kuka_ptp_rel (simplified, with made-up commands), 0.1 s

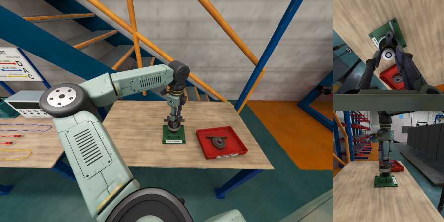R joints -29 109 83 110 70 90 -122, 624 -216 174, 0 0 -100, 65 -76 0, 38. Torso joints 591. Base. Camera 234 -28 602, 69 -25 -68, -34 -94 0

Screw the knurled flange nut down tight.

PTP_REL {A1 -0.20, A2 1.21, A3 0.60, A4 -0.11, A5 -0.96, A6 -0.98, A7 -11.35}
SET_torso({t1 -0.9})
